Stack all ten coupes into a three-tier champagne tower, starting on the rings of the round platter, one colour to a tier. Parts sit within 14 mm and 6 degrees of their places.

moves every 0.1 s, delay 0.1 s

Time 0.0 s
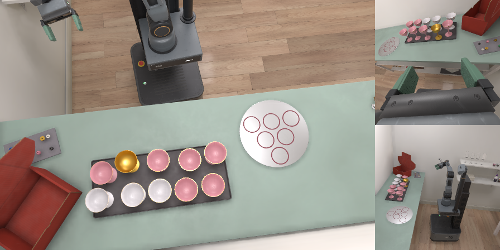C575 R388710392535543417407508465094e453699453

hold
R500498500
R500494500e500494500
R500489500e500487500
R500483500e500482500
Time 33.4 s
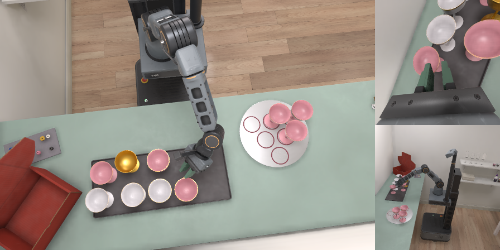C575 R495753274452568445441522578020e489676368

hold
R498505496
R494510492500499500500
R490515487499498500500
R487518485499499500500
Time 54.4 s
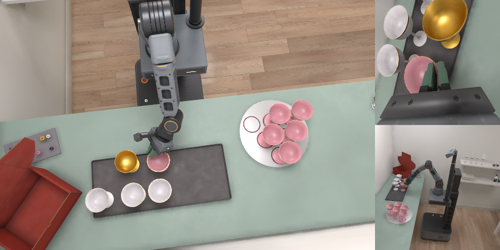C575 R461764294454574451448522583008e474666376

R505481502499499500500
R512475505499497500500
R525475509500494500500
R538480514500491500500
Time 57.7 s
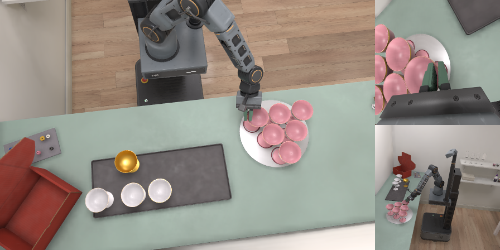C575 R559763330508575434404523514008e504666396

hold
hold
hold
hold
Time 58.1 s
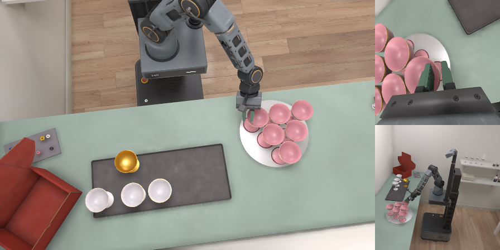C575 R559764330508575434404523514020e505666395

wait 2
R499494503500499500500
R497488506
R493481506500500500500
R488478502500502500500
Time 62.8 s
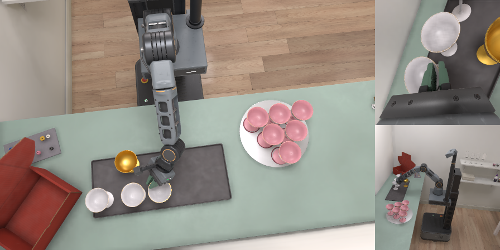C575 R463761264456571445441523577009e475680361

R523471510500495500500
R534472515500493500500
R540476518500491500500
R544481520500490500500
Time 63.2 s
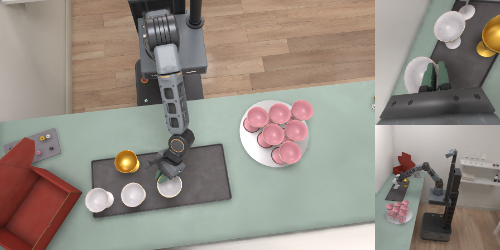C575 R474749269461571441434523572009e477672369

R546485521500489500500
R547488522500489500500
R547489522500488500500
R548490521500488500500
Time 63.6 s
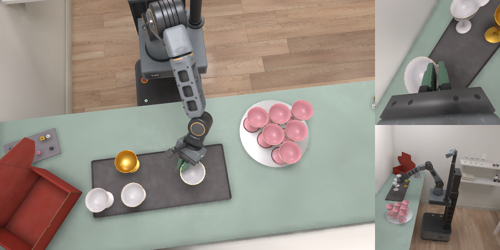C575 R495743279471571436423522559009e482666378

R548491521500488499500
R548491522500488499500
R548491522500488500500
R548490522500487500500
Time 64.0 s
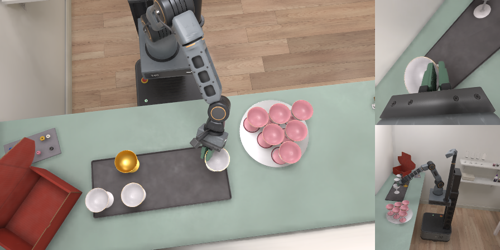C575 R516739288484571432413522544009e486663386

R548490522500487500500
R548490522500488499500
R548490521500488499500
R548490521500488500500
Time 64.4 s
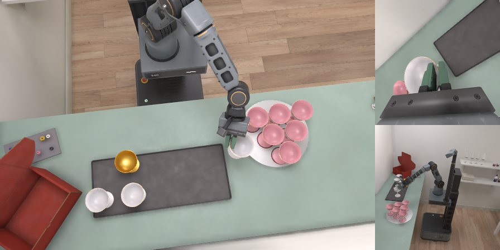C575 R538734298497571430406522527009e490662391

R548490522500488500500
R548491523500488500500
R547491523500488499500
R547490522500488499500
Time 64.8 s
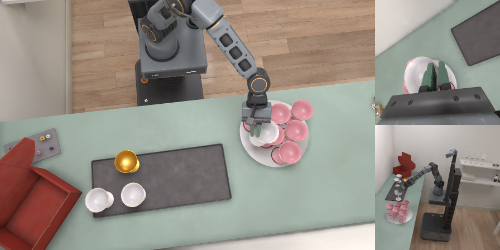C575 R559730308510571430403522509009e495662394

R548490522500488500500
R548491523500489500500
R546492522500490500500
R543494521500490499500
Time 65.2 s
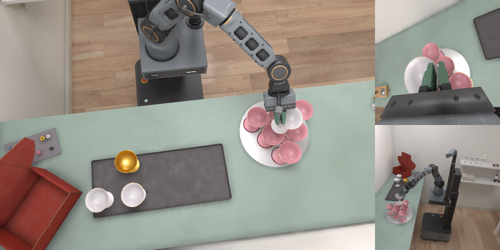C575 R581726318521571433403522492009e502665396

R537500518500491499500
R528506514500493500500
R517509508
R507508503
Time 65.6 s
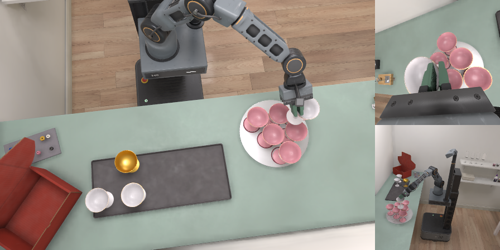C575 R596727325529571436404522481009e509669396

R501504501500499499500
hold
hold
hold
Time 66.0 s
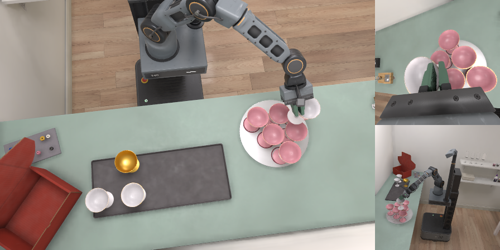C575 R597729325530571437405522480009e510670396

R500505500
R499510501
R500513502
R500512502
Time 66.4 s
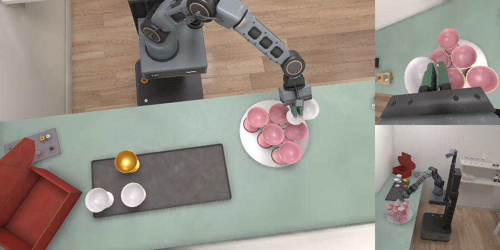C575 R596732325530571436405522480009e511670396

R500509501501500500500
R499506500501500500511
R499503500
hold
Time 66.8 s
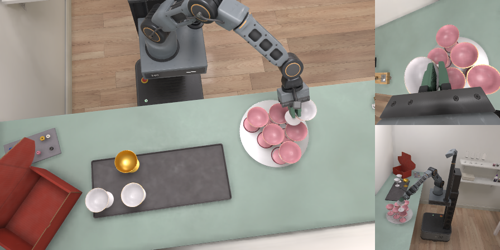C575 R596736326530572437405522480009e511671395

R500500500
hold
hold
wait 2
R498494502
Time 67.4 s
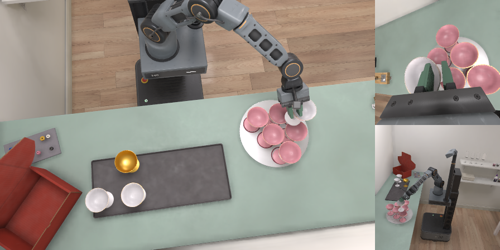C575 R596736326530572437405522480020e512671395

R496487504499499499500
R490482505499500499500
R483480504500501500500
R471484498500504500500
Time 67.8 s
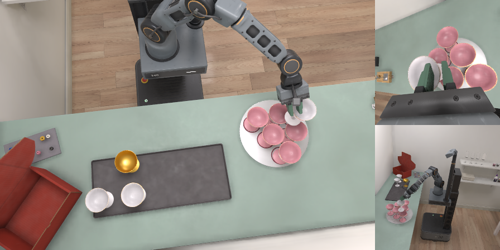C575 R594731327531571436405523480020e508668397

R460490491500507500500
R453498485500509500500
R450503482500510500500
R450506481500510501500
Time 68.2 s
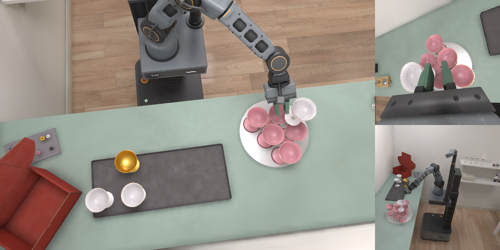C575 R578727324525571434403523489020e498662400

R450507481500511501500
R450508480499512500500
R450509480499512500500
R450509480500513501500
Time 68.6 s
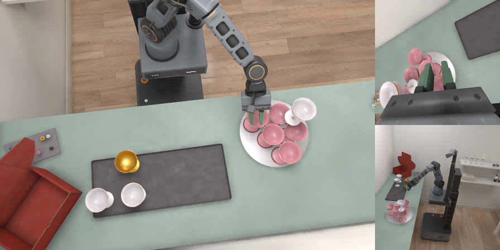C575 R555730316513570430403523505020e490659400

R450508480500513501500
R450508481500513500500
R449508481499513500500
R450509480499513501500
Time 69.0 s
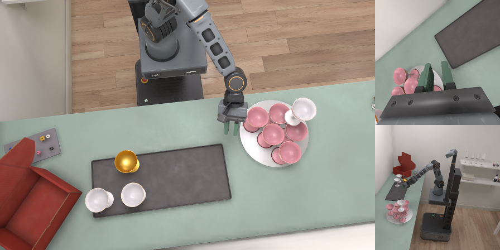C575 R533733307500570429405523523020e485658399

R450509480500513501500
R450508481500514500500
R450508481499514500500
R450509481499513501500
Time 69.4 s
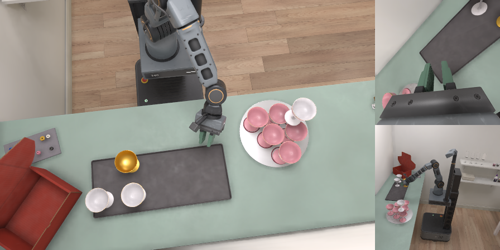C575 R510737298485570430412523542020e481658396

R450508481500513501500
R450508482500513500500
R450508481500513500500
R450508481500513501500
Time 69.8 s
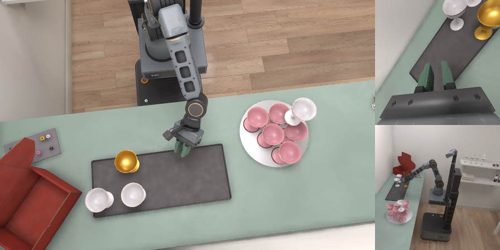C575 R488741290471569434422523558020e478660390

R450508481499512501500
R451508482499512501500
R451508481499512501500
R451508481500511500500
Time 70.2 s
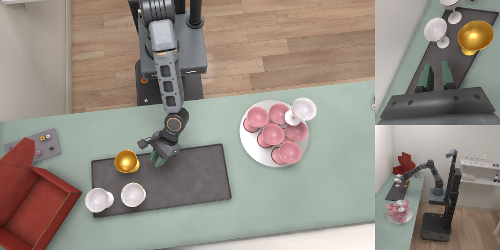C575 R465745282459569441434523572020e474663381

R451508481500511500500
R451508482499510501500
R451508482499510501500
R451508481500510501500
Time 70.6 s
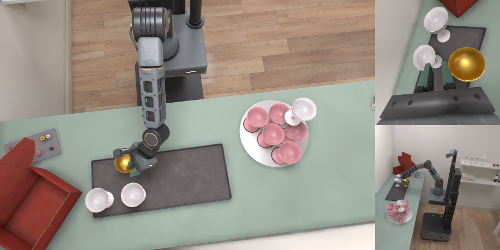C575 R443749274449569448447523582020e468669372

R452508481500509501500
R457507483499508501500
R464505486499506500500
R476503490500504500500
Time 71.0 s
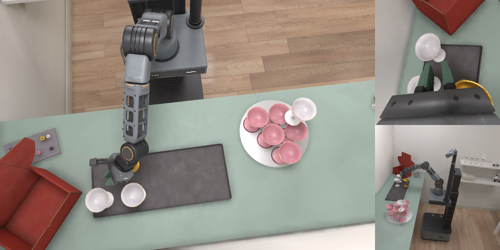C575 R422752267441568456459523589020e460678363

R486502494500503501500
R494501497
hold
hold
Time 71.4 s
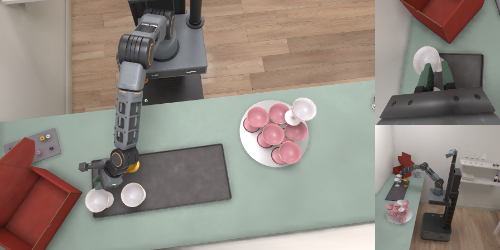C575 R414753264439568459464522590020e457682359

hold
hold
R497504497500499500500
R492509494
R486515490500499499500
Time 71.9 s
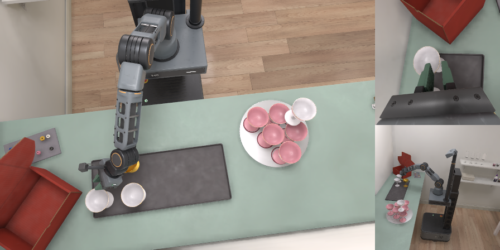C575 R414754263439568458463522590020e457683359

R484518488
R485517490500500500500
R488514492500501501480
R492509495
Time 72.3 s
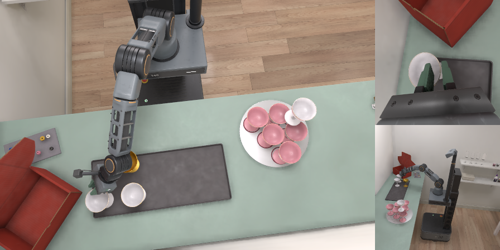C575 R408761259440568458463523590020e453690354

R495505497
R497502498
R499501500
hold
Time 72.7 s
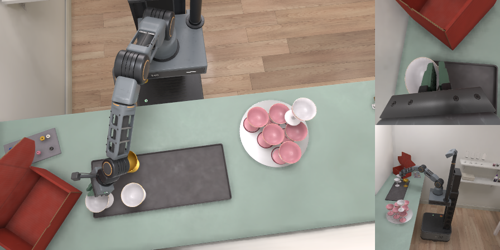C575 R405764257439568458463522590008e452694352

hold
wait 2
R500496500
R500490500
R501479500
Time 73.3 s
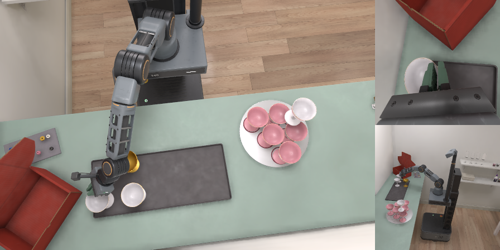C575 R405764257439568458463522590008e452694353

R502470500
R506460501499499499500
R510454502499498500500
R516452504500497500500
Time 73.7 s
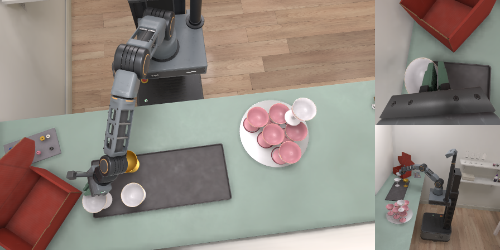C575 R406751257440568458462523590008e453688356

R523455506500496500500
R530459508500494500500
R535463509500493500500
R541470510500493500500
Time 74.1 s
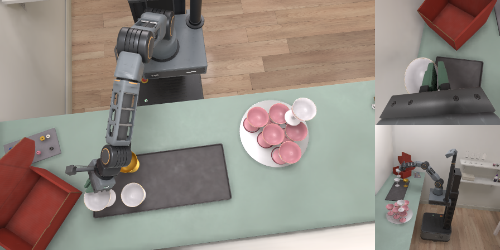C575 R416731260443568454456523587008e458677364

R545476511500492500500
R547481512500491500500
R549485512500491499500
R551490512500491499500
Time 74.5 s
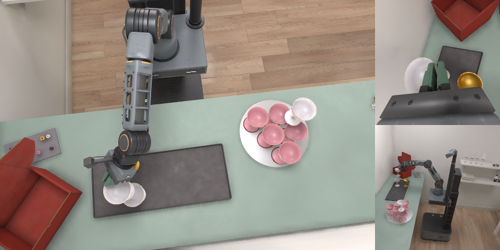C575 R436720265449568447446522581008e465668374

R551494512500490500500
R551497513499489500500
R552499513500489500500
R552500513500489500500
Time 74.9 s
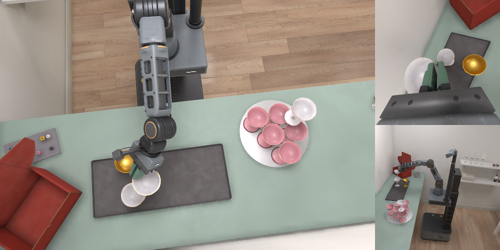C575 R458717270458567439434523572008e471663382

R552501512500489499500
R552502513500489499500
R552503513500488500500
R551502513500488500500
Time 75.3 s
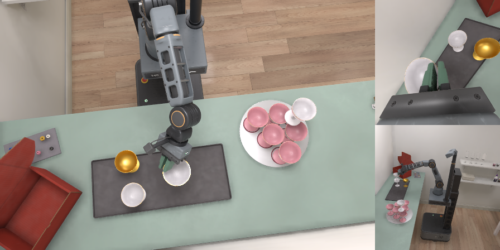C575 R482717276469568433423523560008e476660388

R551502513500488499500
R552502513500488499500
R552502513500488500500
R552502513500489500500
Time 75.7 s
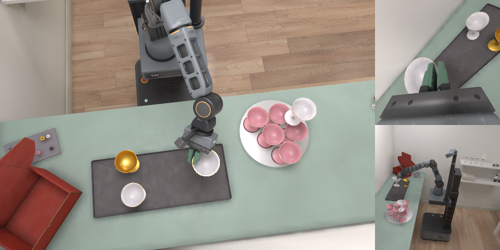C575 R505718282481568429413523544008e480660391

R552502514500489500500
R551502514500488500500
R551502513500488499500
R552502513500489499500
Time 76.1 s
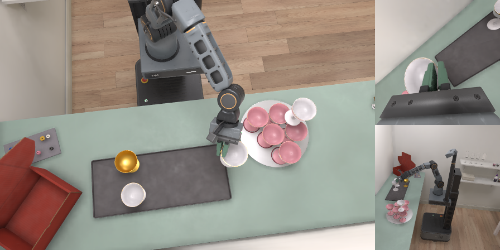C575 R528719288494567426407522528008e486660392

R552502514500489500500
R552501514500489500500
R551501514500489499500
R551502514500489499500
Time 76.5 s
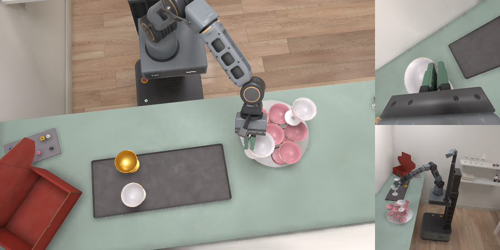C575 R551720294506568427403522512008e493663391

R551502514500490499500
R550504514499491500500
R547506513499491500500
R538509510500492499500
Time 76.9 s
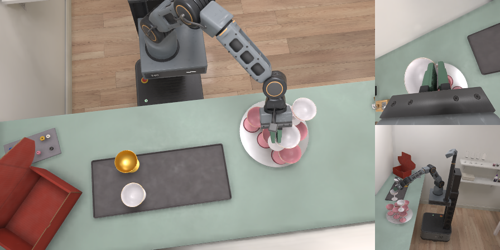C575 R574721300518567428403523497008e503668389

R527512507500495499500
R515512505500497500500
R507509502
R501505501
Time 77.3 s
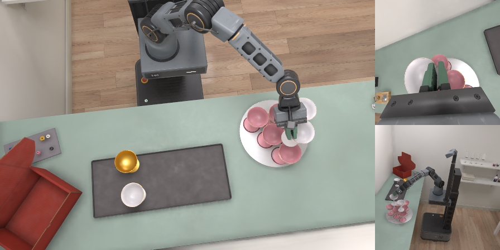C575 R587726303524567430403523489008e509673388

hold
hold
R500499500
R500500500
R500505501
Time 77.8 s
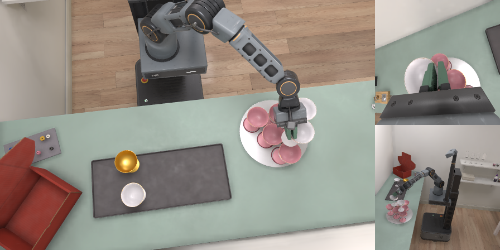C575 R588728303524567430403523489008e510673388

R500510502500499500500
R500513502
R500514502
R500511501
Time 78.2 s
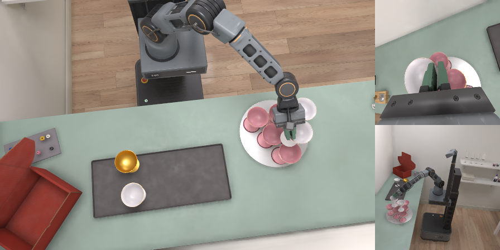C575 R588732304524567430403523488008e510674387

R500507500501500500512
hold
hold
hold
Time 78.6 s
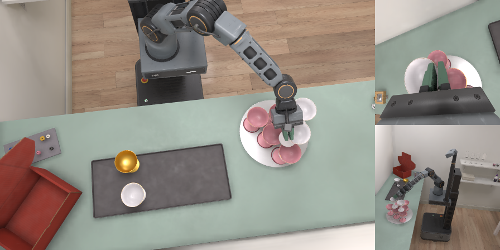C575 R588735304524568431403523488008e511675387

hold
R500501500
hold
hold
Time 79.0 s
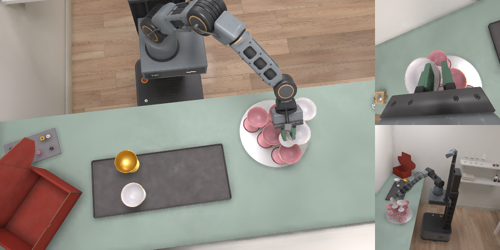C575 R588735304524568431403523488020e511675387

hold
R497494503499500500500
R494488506
R490482508
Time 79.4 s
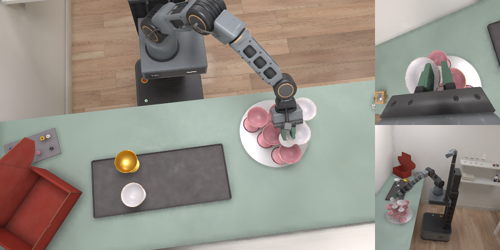C575 R587734305524567430403522488020e510674387

R483480506500501500500
R470486500500504500500
R458493494500507500500
R451500488501510500500
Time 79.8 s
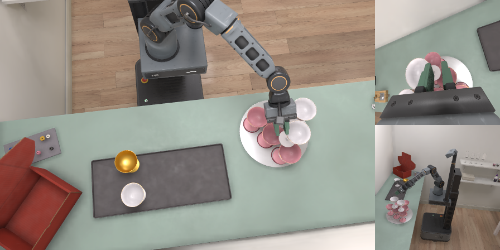C575 R577727306522567429403523492020e504668391

R448506486501511500500
R447510484501512500500
R448511484501512500500
R449511484501512500500
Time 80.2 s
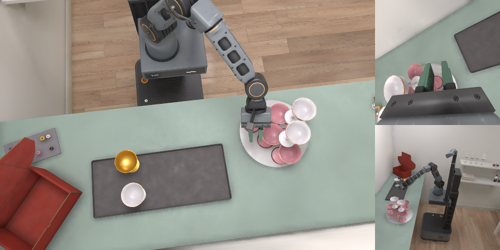C575 R554730300510568427403523509020e495663392

R448511484500512500500
R448510484500513500500
R448511484501513500500
R448511484501513500500
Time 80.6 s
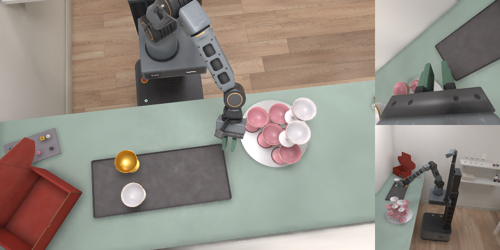C575 R530734293496569427407524527020e489662391

R448511484501513500500
R449511484501513500500
R448512484500514500500
R448511485500514500500
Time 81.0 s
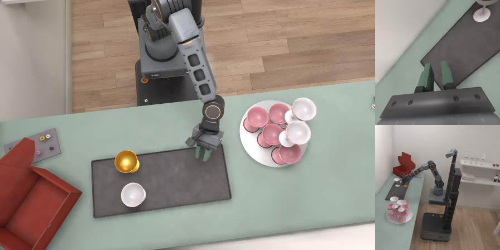C575 R507740286482570430414524545020e484662387

R449510485501513500500
R449511485501513500500
R448511485500513500500
R448510485500513500500
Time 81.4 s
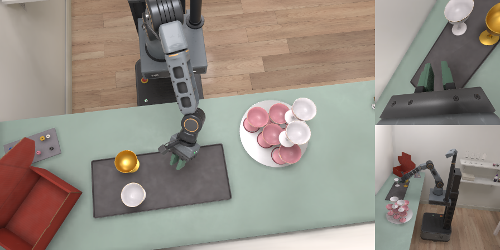C575 R484745279469570436425523562020e480664381

R448510485500513500500
R449511485500512500500
R450511485500511500500
R455510487501510500500
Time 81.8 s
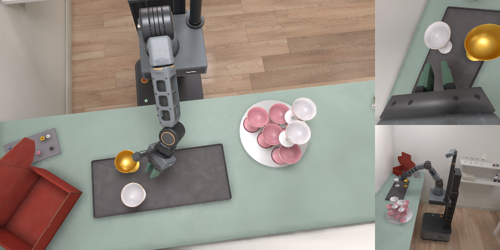C575 R461750273458571443438523575020e474668373

R462508489501509500500
R474505492500506500500
R485503495499504500500
R493501498
